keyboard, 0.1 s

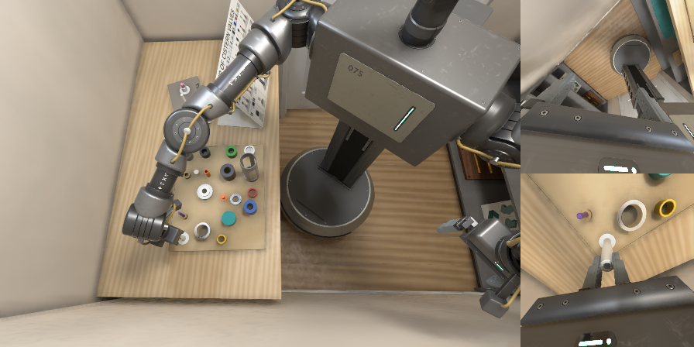R -332 928 118, 0 100 0, 93 0 -37, 19. L 366 574 34, 6 99 9, -61 -3 79, 110. Base. Camera 1045, -5 94 33, 100 5 0

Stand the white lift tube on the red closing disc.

R> r8 x9
